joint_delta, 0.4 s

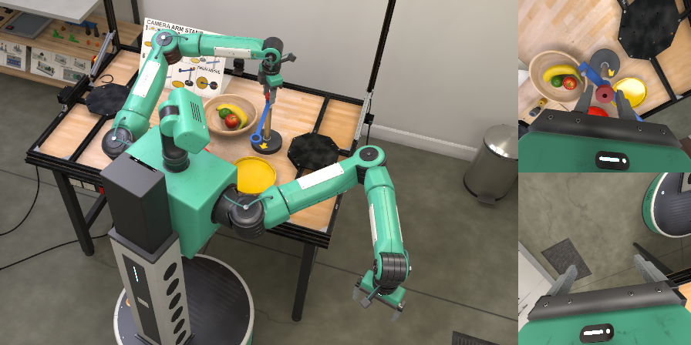R joints 105 32 74 116 75 92 30, 80 -684 185, 0 0 -100, 0 100 0, 110. L joints 113 16 -96 82 -68 94 32, 602 11 255, 0 0 -100, -55 -84 0, 43. Torso joints 478. Base. Camera -740 -764 1584, 57 34 -75, 55 -84 4

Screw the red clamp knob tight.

R500500499500499500500500 L542495440501546460984500
